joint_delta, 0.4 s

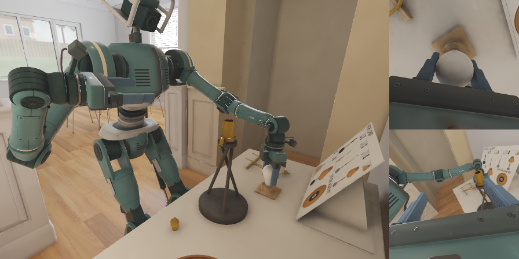R joints 5 41 28 118 -54 82 -33, 364 -253 409, 25 97 -7, 94 -25 -21, 110. L joints 58 9 -51 45 -134 88 71, 594 147 63, 0 0 -100, 70 -71 -1, 57. Torso joints 375. Base. Camera 786 -558 473, -59 74 -31, 78 63 2

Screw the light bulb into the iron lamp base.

R500500500500500500500500 L504507508526499524508496 B500500500
